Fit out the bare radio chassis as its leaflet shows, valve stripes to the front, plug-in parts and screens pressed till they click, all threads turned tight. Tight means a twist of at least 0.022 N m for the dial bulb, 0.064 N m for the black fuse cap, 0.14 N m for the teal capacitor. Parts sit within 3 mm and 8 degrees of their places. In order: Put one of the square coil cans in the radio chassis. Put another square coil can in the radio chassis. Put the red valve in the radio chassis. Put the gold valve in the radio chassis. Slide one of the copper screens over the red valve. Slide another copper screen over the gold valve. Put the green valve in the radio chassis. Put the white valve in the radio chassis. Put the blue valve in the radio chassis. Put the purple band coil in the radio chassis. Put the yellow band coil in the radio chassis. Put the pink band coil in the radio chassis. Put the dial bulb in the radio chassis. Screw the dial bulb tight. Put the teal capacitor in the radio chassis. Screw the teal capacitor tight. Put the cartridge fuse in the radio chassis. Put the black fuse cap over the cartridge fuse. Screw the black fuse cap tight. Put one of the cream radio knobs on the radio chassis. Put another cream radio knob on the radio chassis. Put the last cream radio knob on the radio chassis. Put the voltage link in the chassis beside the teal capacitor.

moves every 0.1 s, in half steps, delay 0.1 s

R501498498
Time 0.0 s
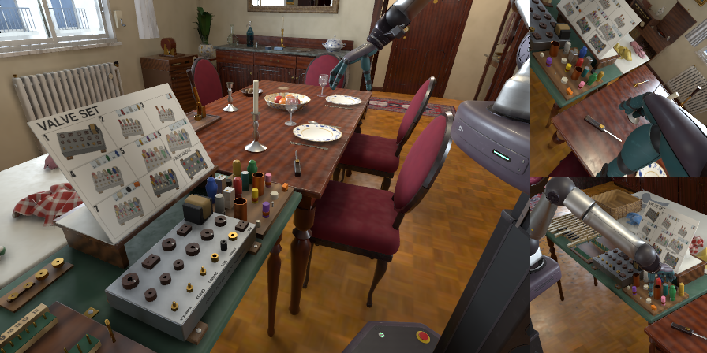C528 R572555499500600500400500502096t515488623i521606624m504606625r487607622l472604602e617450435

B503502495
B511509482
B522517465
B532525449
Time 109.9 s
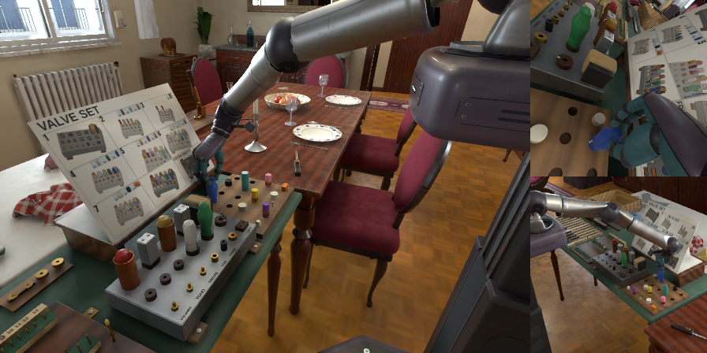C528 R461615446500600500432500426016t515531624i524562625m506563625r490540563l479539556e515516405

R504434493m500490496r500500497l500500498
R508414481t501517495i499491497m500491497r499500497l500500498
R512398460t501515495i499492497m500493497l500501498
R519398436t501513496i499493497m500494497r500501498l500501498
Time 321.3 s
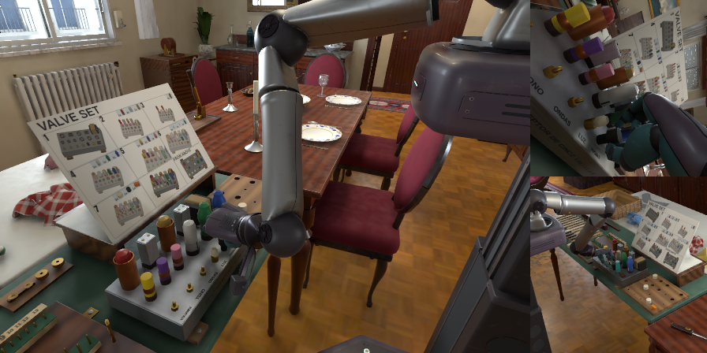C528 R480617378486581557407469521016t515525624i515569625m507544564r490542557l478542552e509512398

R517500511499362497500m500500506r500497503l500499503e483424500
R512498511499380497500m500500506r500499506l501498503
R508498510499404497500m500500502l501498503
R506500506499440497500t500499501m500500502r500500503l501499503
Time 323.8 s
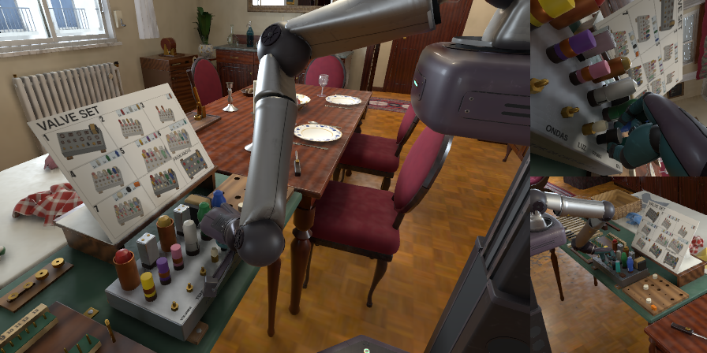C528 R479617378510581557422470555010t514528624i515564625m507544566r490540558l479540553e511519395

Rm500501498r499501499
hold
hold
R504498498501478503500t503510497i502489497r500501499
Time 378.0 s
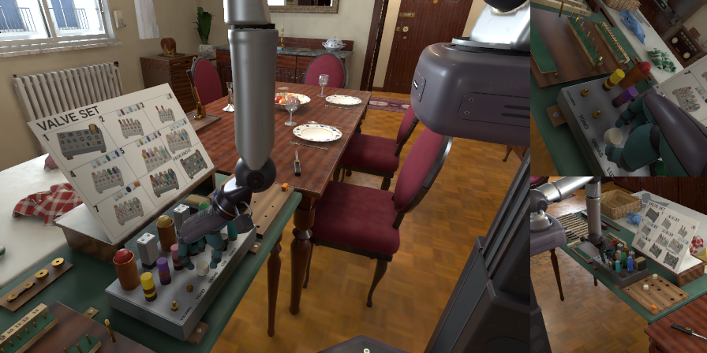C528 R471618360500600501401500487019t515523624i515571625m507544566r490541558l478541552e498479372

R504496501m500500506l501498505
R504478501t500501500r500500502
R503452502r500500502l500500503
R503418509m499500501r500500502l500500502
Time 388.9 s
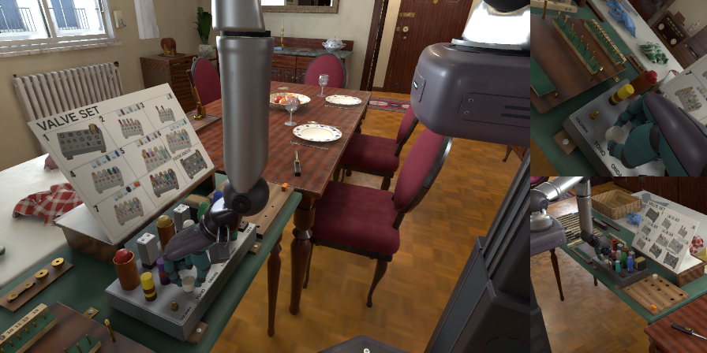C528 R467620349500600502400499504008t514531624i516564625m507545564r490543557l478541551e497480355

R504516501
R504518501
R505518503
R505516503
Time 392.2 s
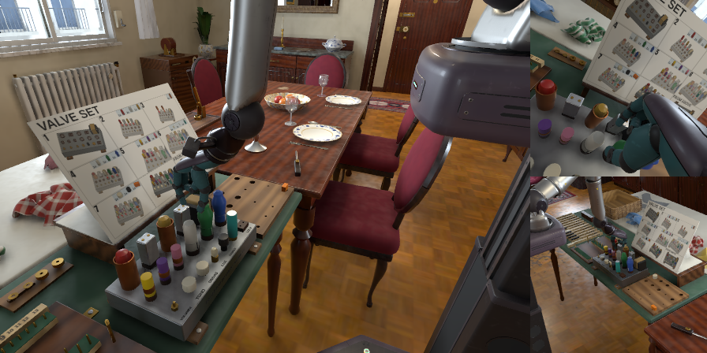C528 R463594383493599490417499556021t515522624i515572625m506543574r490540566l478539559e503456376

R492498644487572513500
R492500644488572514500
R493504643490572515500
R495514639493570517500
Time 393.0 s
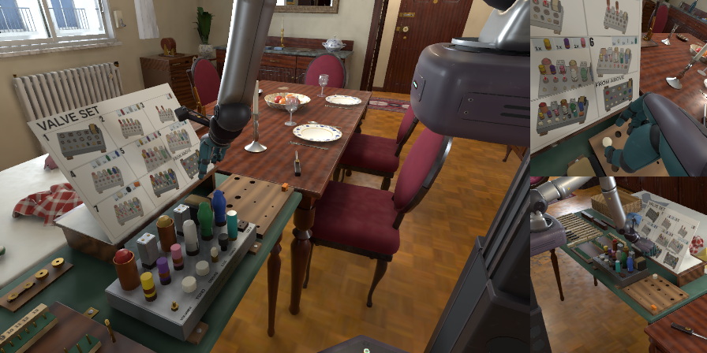C528 R459600428468595494480500598021t515522624i515572625m506543574r490540566l478539559e505466392

R499626533501510503500
R503620514
R503602502
R504572498
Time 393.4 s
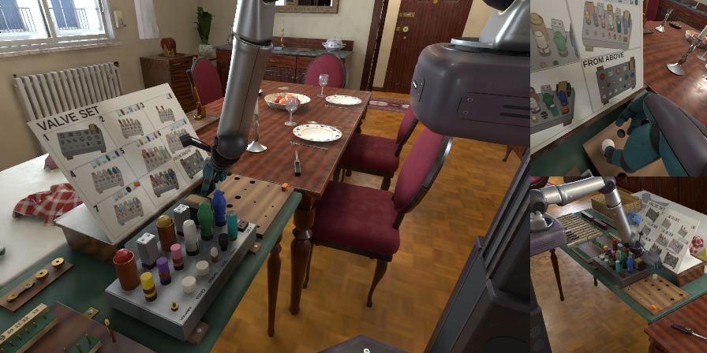C528 R458620434466594495487500599021t515522624i515572625m506543574r490540566l478539559e504486395

hold
R503516499
hold
R503500499
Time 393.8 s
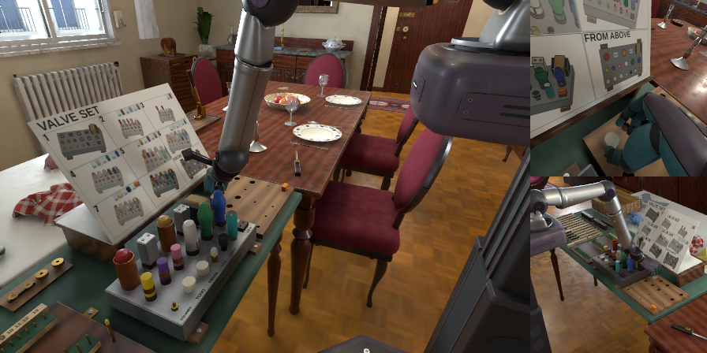C528 R458627434466594496487500599021t515522624i515572625m506543574r490540566l478539559e504495395

hold
hold
hold
hold
R501498498
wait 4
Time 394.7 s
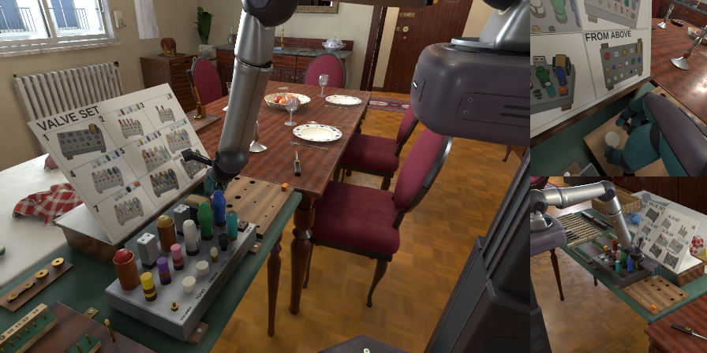C528 R458627434466594496487500599021t515522624i515572625m506543574r490540566l478539559e504495395

R502512501
R502524501
R503532499
R501528498
R503520499
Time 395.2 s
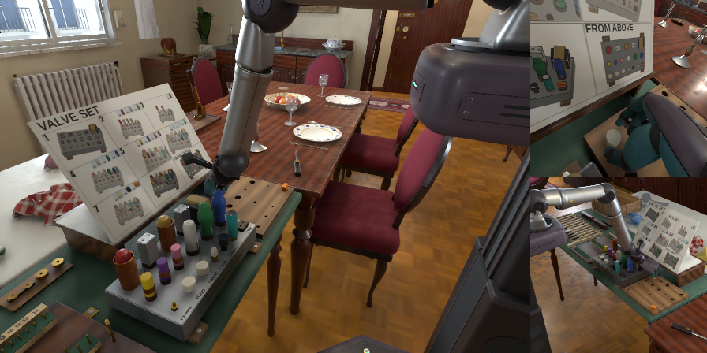C528 R458630434466594496487500599021t515522624i515572625m506543574r490540566l478539559e505499395

hold
hold
hold
hold
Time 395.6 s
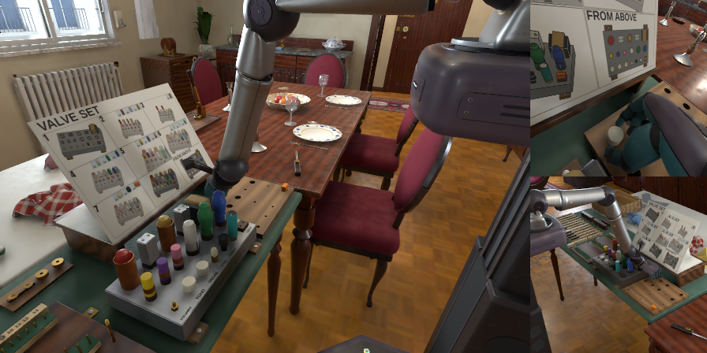C528 R458633434466594496487500599021t515522624i515572625m506543574r490540566l478539559e505502394

Rt500504500i500495500
hold
Rt500504500i500495500
Rt500503500i500496500
Rt500501500
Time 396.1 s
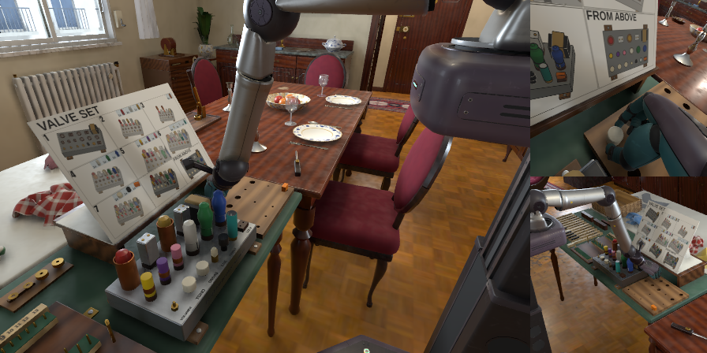C528 R458633434466594496487500599013t515527624i515567626m506543574r490540566l478539559e505502395

Rt501506499i501493498m500500499r500501498l501500499
Rt501510498i502490497m500500497r500500497l501500497
Rt501509498i501492498r500500497
R503488499t501509498i501492498m500500497r500500497l501500497
R503468499t501509498m500500497r500500497
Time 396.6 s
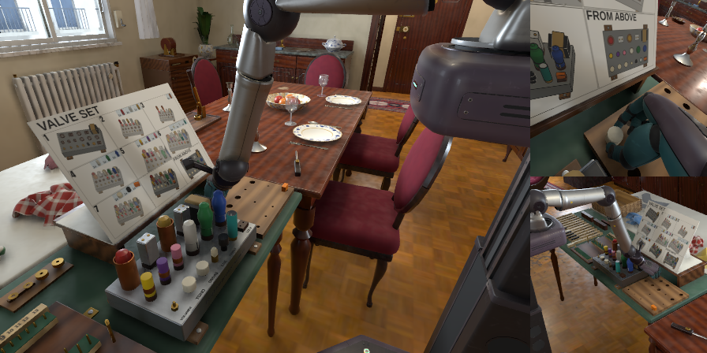C528 R458633434466594496487500599011t515528624i516564625m506543571r490540563l479539557e505502395

R500438500i501491498m500500497r500500497l500500498
R502408501t501510498i501490498m500500497r500500497l500500498
R501382498m500500497l500500498
R503366495i501490497m500500497r500501497l500501498
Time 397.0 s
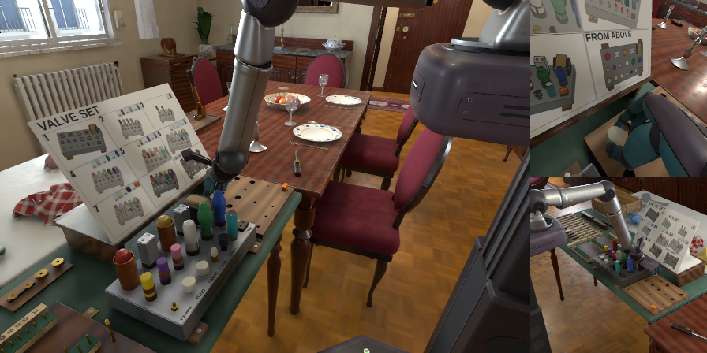C528 R458625434466594496487500599011t515528624i516564625m506543568r490540560l479539554e504493395

R504366476t501508498i501492498m500500497
R506376448t500506498i500494498m500501498l500501499
R507400415500496500500t500504499i500496499r500502500l500501500
R507430386500494500500t500503499i500497499m500500501r500501501
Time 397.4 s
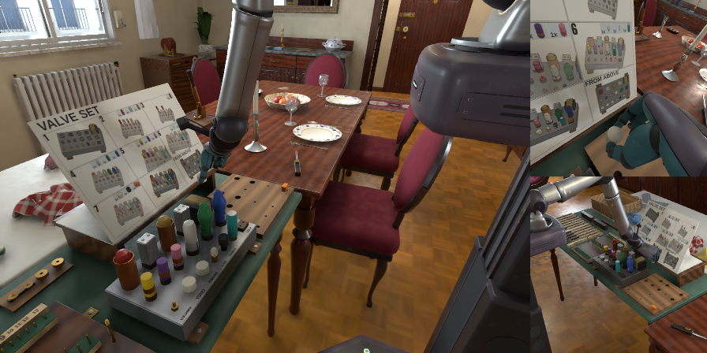C528 R458603431466594496487499599011t515528624i515564625m506544564r490541557l478540552e504472393

R506462369500492500500t500507498i501493498m500500502l500500501
R506484359500492500500t501510497i502490497m500500501r499501500
R507496357500492500500t501511497i502489497m500501499r499501499l500500499
R508500356498492499500t501510498m500501498r500501498
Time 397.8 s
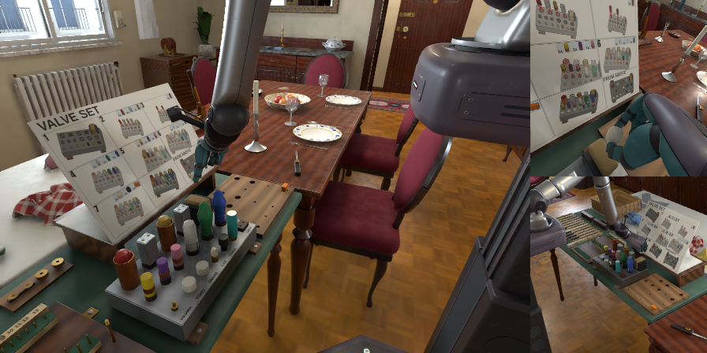C528 R459594411466594495483499599011t515528624i515564625m506544565r490542558l478541553e503462382

R510500357498492499500l500501499
R510502357500492500500
R510502357500492500500
R508502356500492500500
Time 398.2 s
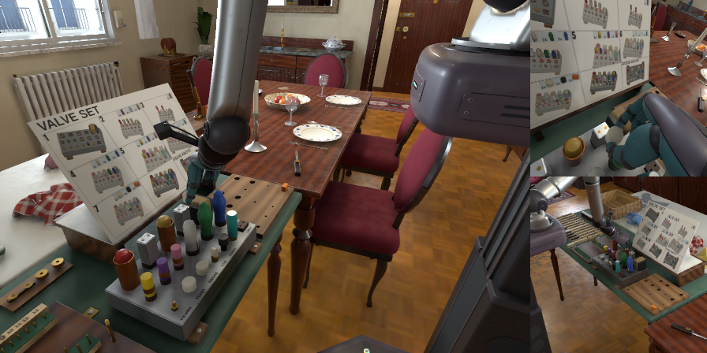C528 R460595387467594493479500598011t515528624i516564625m507545563r490543556l478542551e501461369

R508504356499492502500
R509506359499492502500
R509516361500492500500
R509530366500492500500
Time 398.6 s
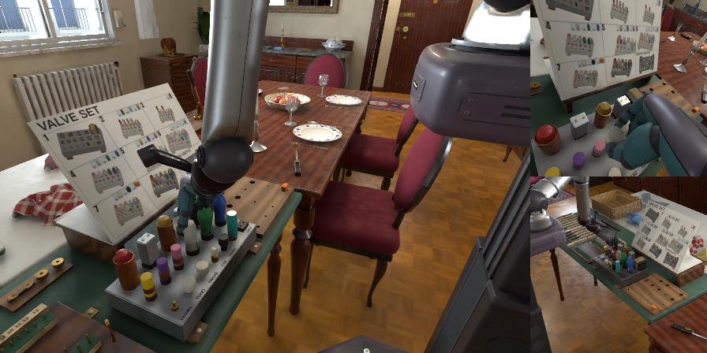C528 R461595363467594492474500597011t515528624i516564625m507545563r490543556l478542551e500462356

R509554380
R506580405497496501500
R507590437
R505582467500498500500
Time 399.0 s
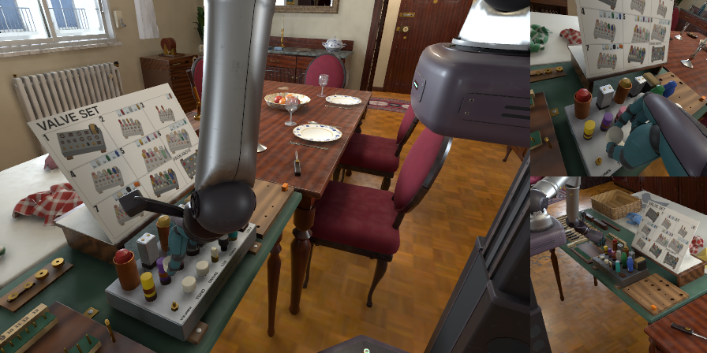C528 R462603342467594491471500596011t515528624i516564625m507545563r490543556l478542551e499472344

R503558488
hold
hold
hold
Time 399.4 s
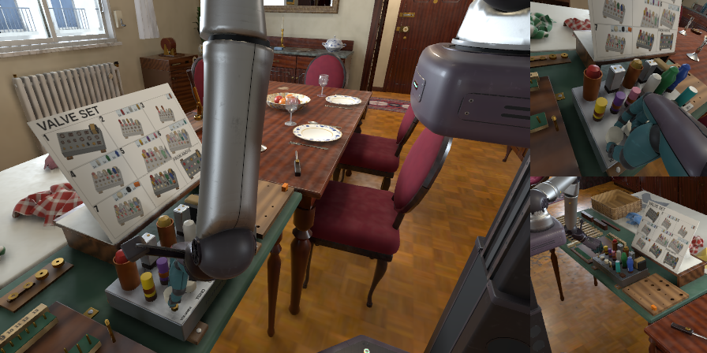C528 R463615338467594490470499596011t515528624i516564625m507545563r490543556l478542551e499483341

hold
R502504501
R502510504499500502500
R502514504
R503514502
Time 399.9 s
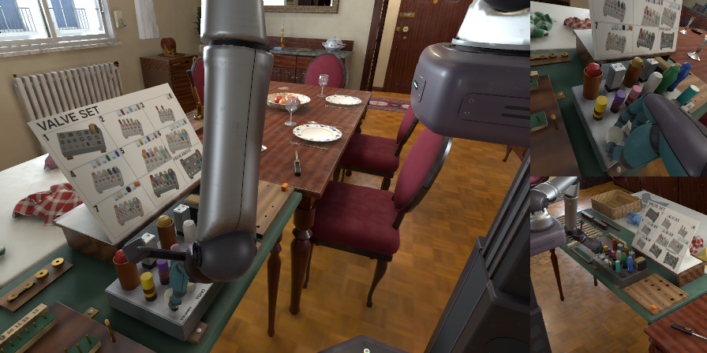C528 R463616338467594490470500595011t515528624i516564625m507545563r490543556l478542551e499484341

R503514502
R504514501
hold
R502504501
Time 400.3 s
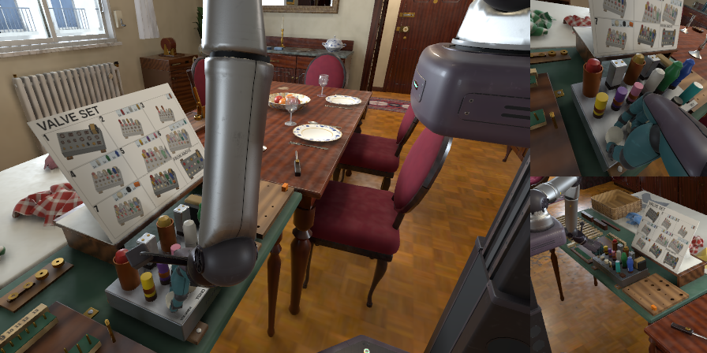C528 R463618339467594490470500596011t515528624i516564625m507545563r490543556l478542551e499487341

hold
hold
hold
hold
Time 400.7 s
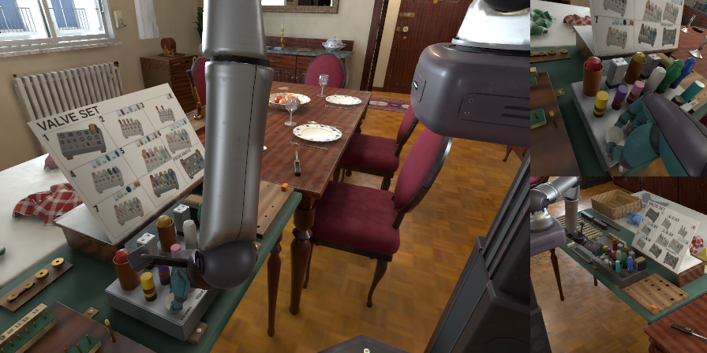C528 R463619339467594490470500595011t515528624i516564625m507545563r490543556l478542551e499487340

R502500501t502514496i502487496l501500500
R502502501t504525491i504477491m500500501r500500501
R503506499t505534485i506468485
R503508499i505468485r499500500
R502510501m500500499
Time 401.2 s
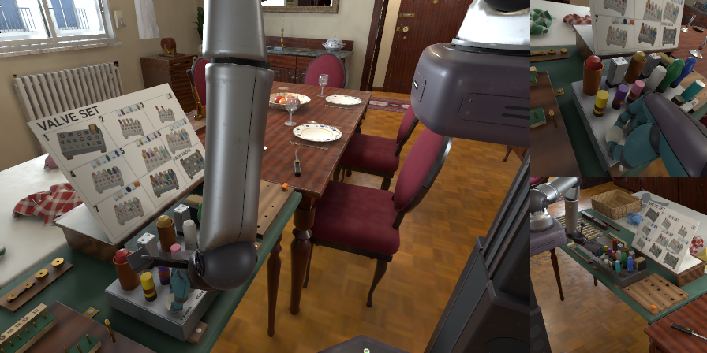C528 R463620338467594490470500595009t516530623i516564625m507545564r490543557l478542551e499488340

R503512499r500500499
R503516499
R503518499
R503518499
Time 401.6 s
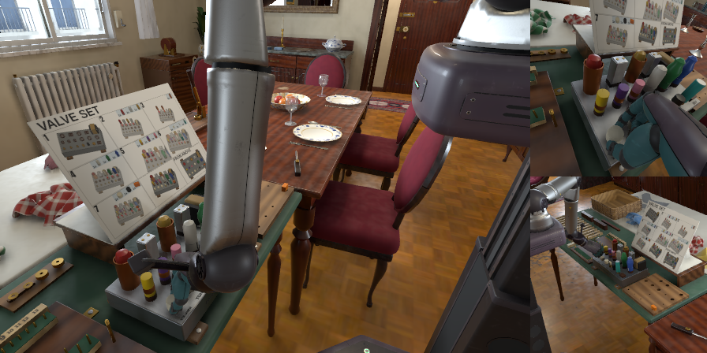C528 R463620338466594490470499596009t516530623i515564625m507545563r490543556l478542551e499489340

R502514501t502532486i506467484
R502508501
R502500501
R502496501
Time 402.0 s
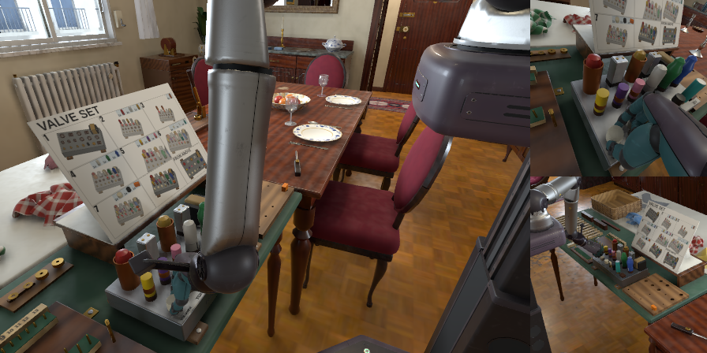C528 R463620338466594490470499596009t516530623i516563625m507545563r490543556l478542551e499489340

R501492503
hold
hold
R502494501
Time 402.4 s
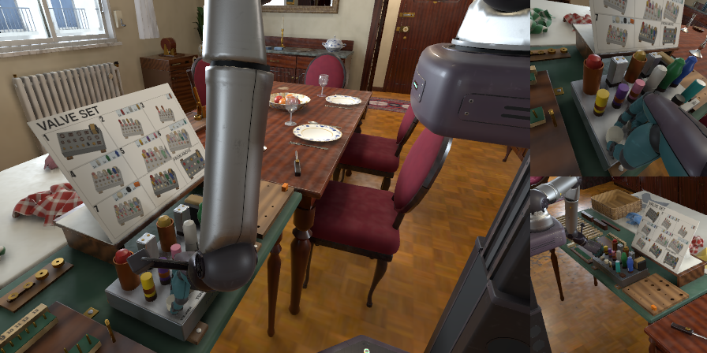C528 R463620338467594490470500596009t515530623i516563625m507545563r490543556l478542551e499488340

Rt505533485
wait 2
Rt502518494i502482494
Rt499500500i500499500
Rt500498500i500502500
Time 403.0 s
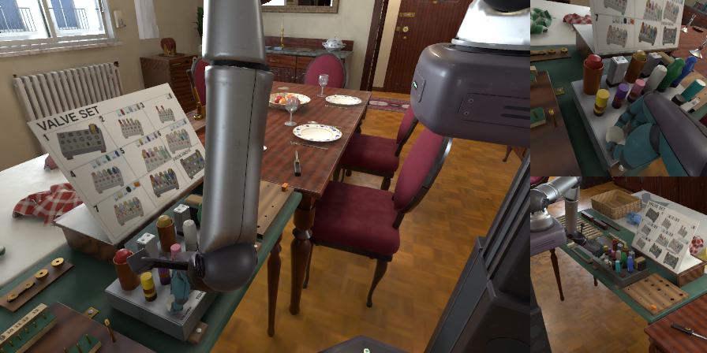C528 R463620338467594490470500596010t515529624i515564625m507545563r490543556l478542551e499488340

Rt501497500i501504500
Rt501497500i500504500
Ri500503500
Ri501500500
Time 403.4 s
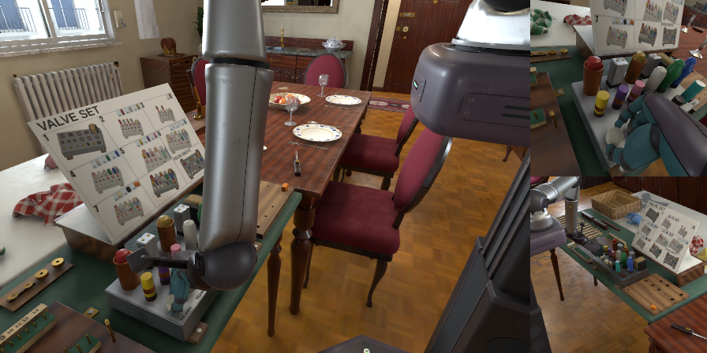C528 R463619338467594490470500595017t515525624i516568625m507545563r490543556l478542551e499488340

Rt500498500i500501500m500499504r500499502l500499501
R503486502m500499506r500498506l501497503
R503464502m500500506l501498505
R506432506i499501500m500500506l500499503
R510402517m500500505r500500502l500500502
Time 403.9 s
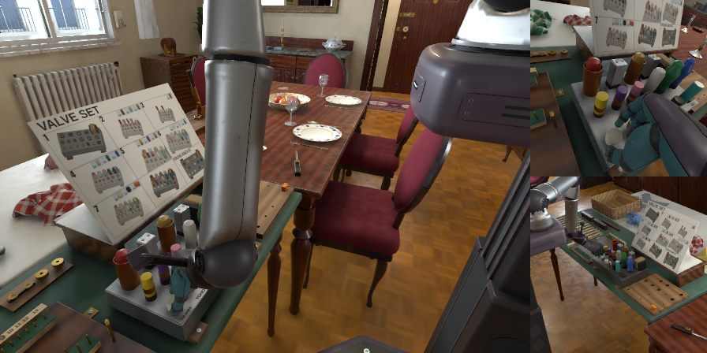C528 R463618339467594490470500595019t515523624i516570625m507544568r490541561l479539555e499486341

R521394541502496497500m500499503r500500502l500500502
R533404573504490491500m500500502r500500502
R545432601507482486500r500500502l500500502
R554462621512476482500r500500502
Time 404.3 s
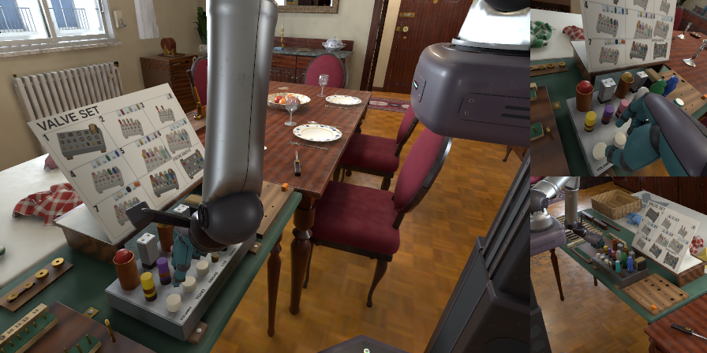C528 R465602344468594490468499595019t515523624i515570625m507543573r490541564l478539557e499470345

R559488627513474480500l500500502
R561502628516472480500
R562508629516472480500
R561510631518472481500
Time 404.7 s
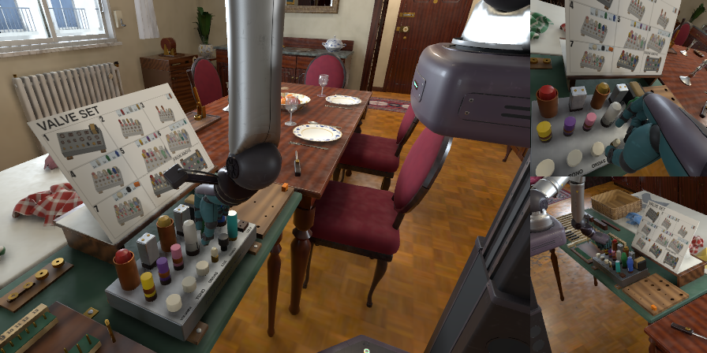C528 R474598364480598493455497589019t515523624i515570625m507544574r490541566l478539560e500462355

R561512631518472481500l501500500
R562512629520472482500
R561512628520472485500
R561512628520472485500
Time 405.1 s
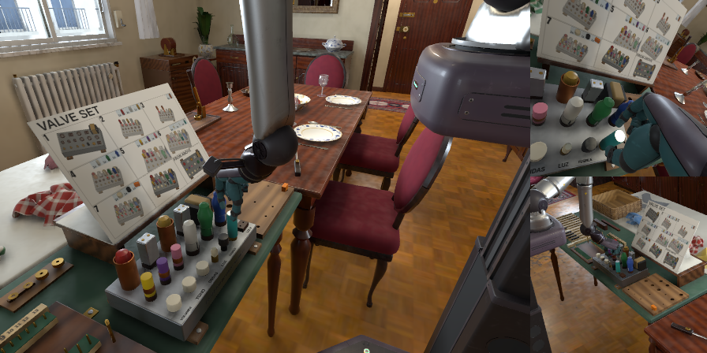C528 R484600386491600501441494580019t515523624i515570625m507544574r490541566l479539560e500463364

R562512629522472486500
R562512629522472486500
R563512627522472489500
R563512627522472489500
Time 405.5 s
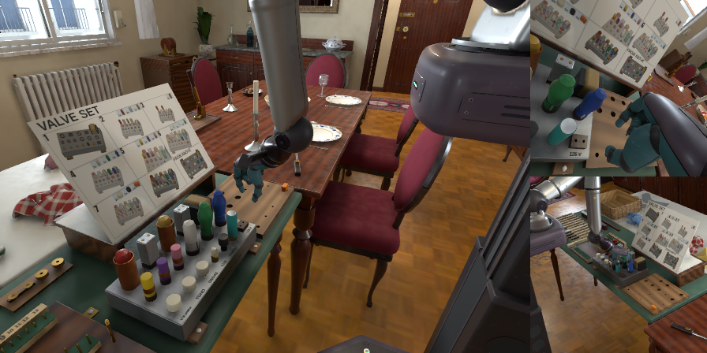C528 R494602407499599513428491568019t515523624i515570625m507544574r490541566l479539560e500468375

R563514627524472490500e507554561
R563514627524472490500e510560557
R563514627524472492500
R563514627524472492500
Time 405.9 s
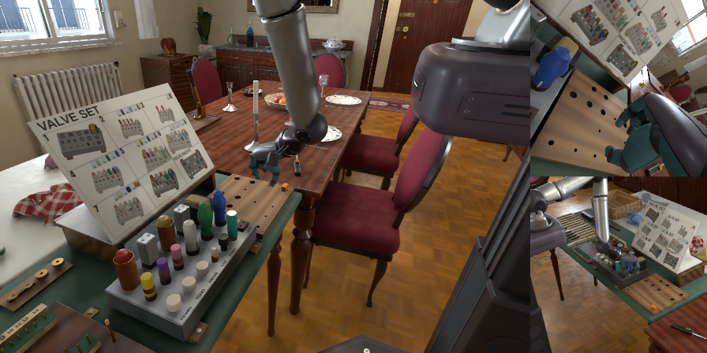C528 R504605429502597526417487554019t515523624i515570625m507544574r490541566l479539560e501476385

R562522626525472495500
R561534624525474495500
R556556610521478497500
R548578593516484498500
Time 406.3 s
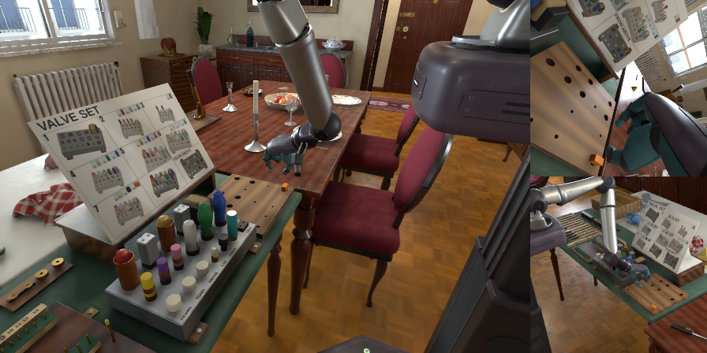C528 R513608451501592539409484538019t515523624i515570625m507544574r490541566l479539560e505488396

R536590565510490500500
R523588537
R510568517
hold
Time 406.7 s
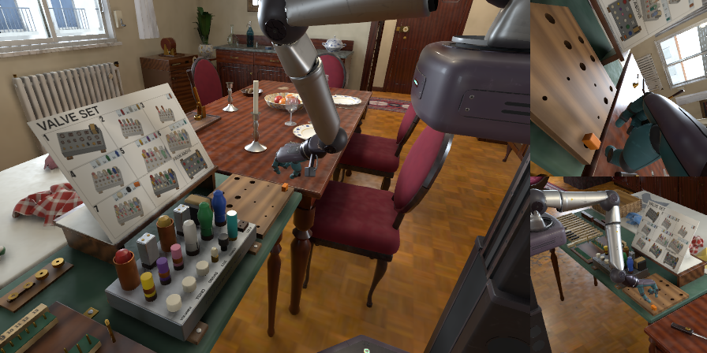C528 R520621464498589545406483530019t515523624i515570625m507544574r490541566l479539560e512505405

hold
R501502498
hold
hold
R501512498t500504500i500496500
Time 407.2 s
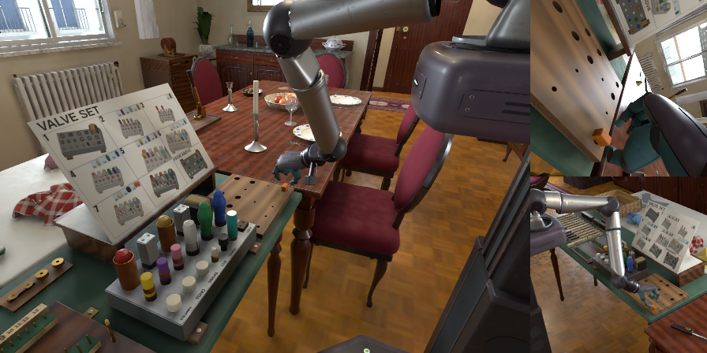C528 R520626465498589546406483530019t515523624i515570625m507544574r490541566l479539560e513510406

R501524498e505524496
R501534498500502500500i500496500e508530496
R500532500t500502500i500497500e508528496
Rt501513497i502486496m500500498r500500498l500500498
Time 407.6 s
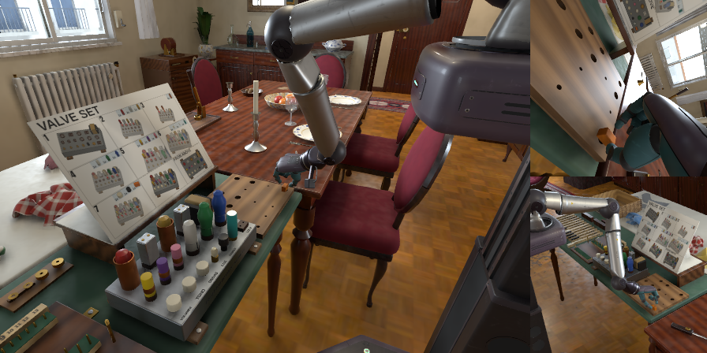C528 R520630465498589546406483530014t515526624i515567625m507544574r490541566l479539560e514512405

R503510499t501504500i501494499m499500500r500499500l500500499
Rt501513496i502487496m500500498r500500498l500500498
Rt500495502i499507502m500500502r500500501l500500501
Rt500493502i499509502
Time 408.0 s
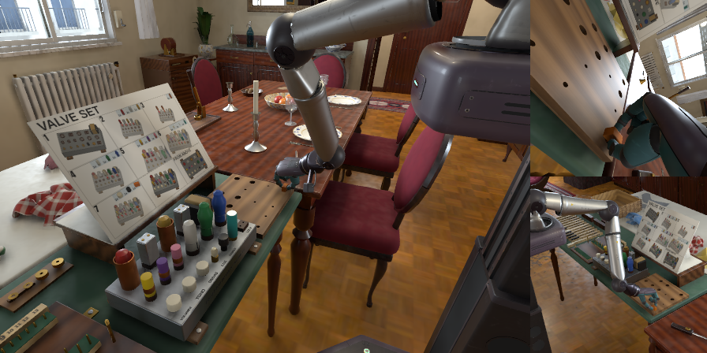C528 R520632465499589546407483531004t515533623i516559624m506544573r490540565l479539558e515515405

Rt500492502i498509502
Rt500496501i499503500
Rt500504501i500493500
Rt501506500
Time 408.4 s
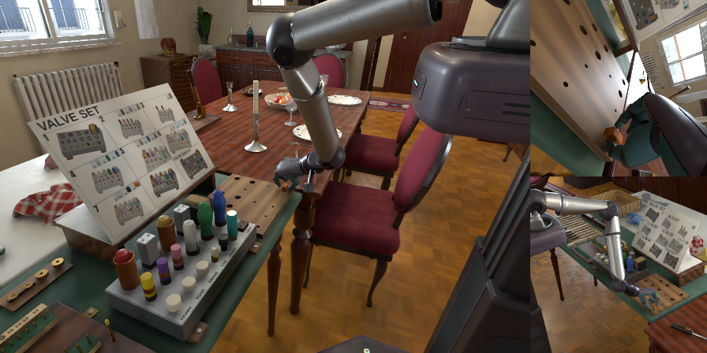C528 R520632465499589546407483531012t515528624i515568626m506544575r490540566l479539559e515515405

R500500500i501493500
Rt501508498i501493498m500500499
R500496500t500502499i500498499
R500484500i500498499
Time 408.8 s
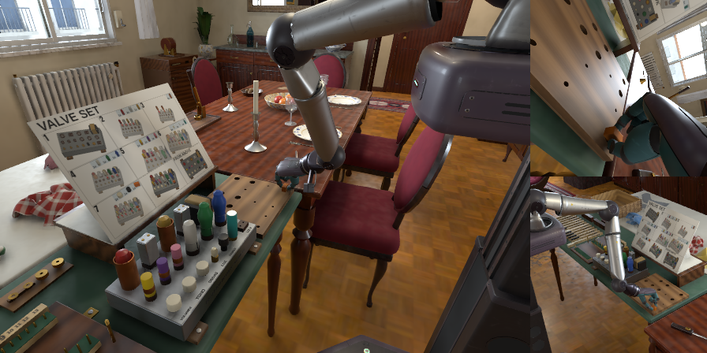C528 R520632465499589546407483531004t515533625i516560626m506544575r490540566l479539559e515515405

R501466498t500502500
R497440491t501506499i501495499
R492422480t502512496i502489496m500500497r500500498l500500498
R480410455t502518494i503484494r500500497l501500497
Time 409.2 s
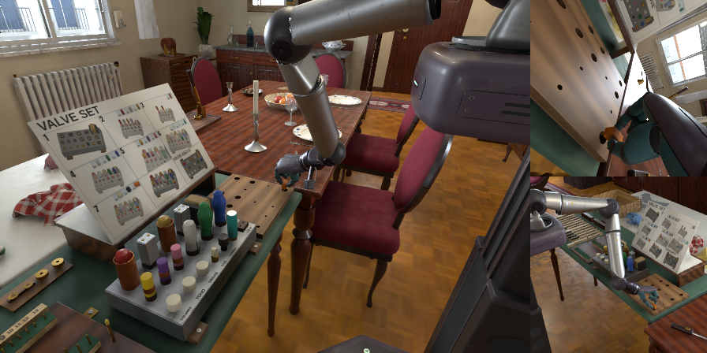C528 R520628464499589546407483531004t515533625i516560625m506544574r490540566l479539559e513511405

R467412427t501514495i502487495m500500497r500500497
R457424403m500500497r500500497l501501497
R449440390i502487495m500500497r500500497e452430417
R446454384t502516495i503485495m500500497r500500497l500500498e456440408
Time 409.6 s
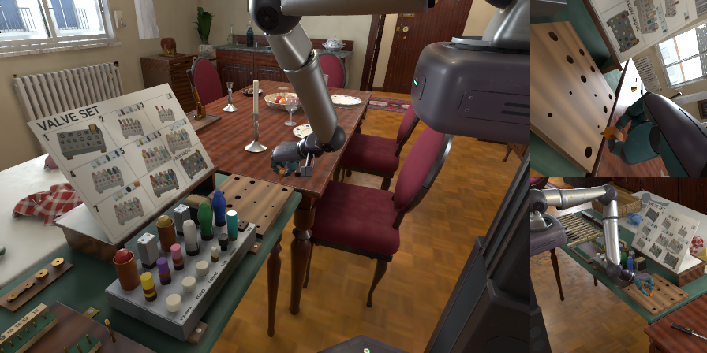C528 R515614455499589546407482531002t515534624i516559625m507544570r490540562l479539556e506497398

R445464381t502518494i503484494m500500497r500500497l500500498
R445468378i502483494m500500497l500500498
R445468378t502516494i502484494m500500497r500501497l500501498
R443468377t502515495i502485495m500500497
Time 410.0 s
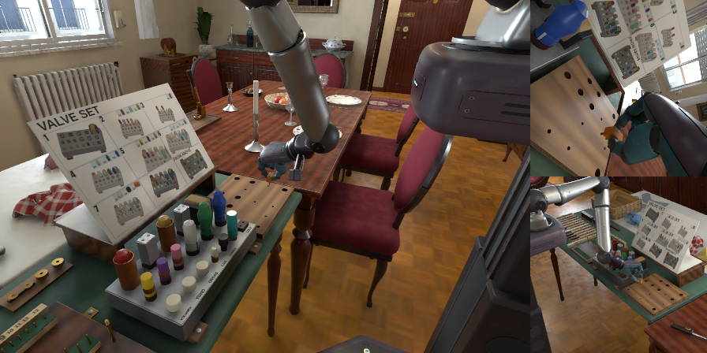C528 R506607435499589546407482531002t515535624i516559625m507544566r491540559l479540553e500488383

R443472377t502513496i502487496l500501499
R443482377500498500500t501512496i501488496m500501498r499501499l500501499
R445496381t501510497i501490497
R452526395t501508497i501492497r499501499
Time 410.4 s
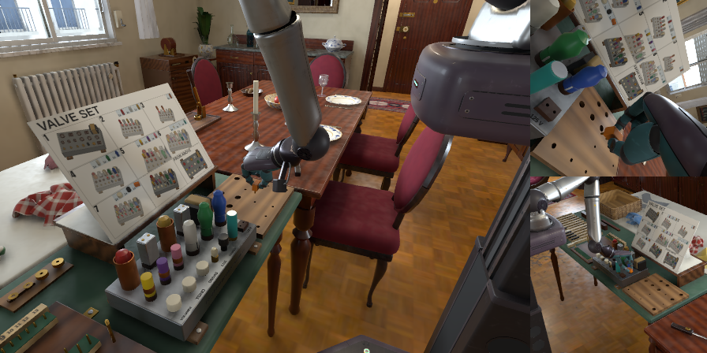C528 R496602415498589546407482531002t515535624i516559626m507545563r490541557l478541551e497479367

R463552415t501507498i501493498r500501500
R477566445t501506498i501494498m500500501l500500501
R489560473t501510497i501491497
R497540491t502512496i502489496
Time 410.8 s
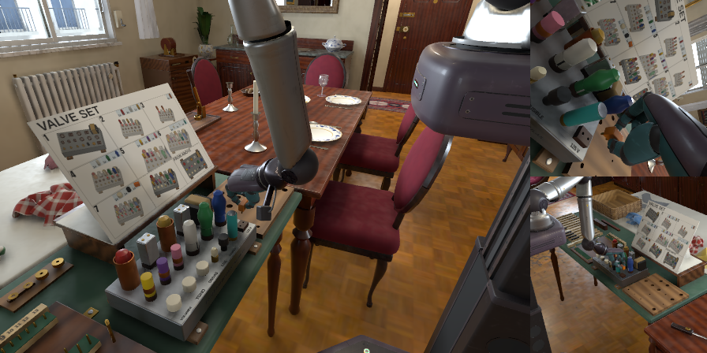C528 R489609400498589546406483530004t515534624i516559625m507545563r490542556l478542551e497483356

Rt502513496i502488496l500500499
Rt502515495i502487495
Rt502516495i503485495r500501499
Rm500500499
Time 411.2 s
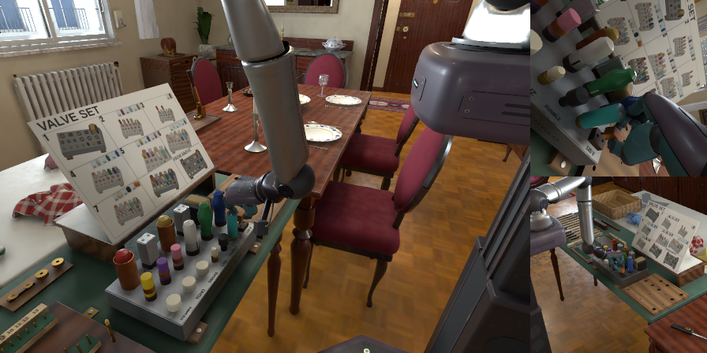C528 R489614398498589546406483530003t515534624i516559625m507545563r490543557l478542551e497487355

Rt502517494i503484494
R503498502t501515495i501485494
Rt501513496i500487495
R504498505i501488496
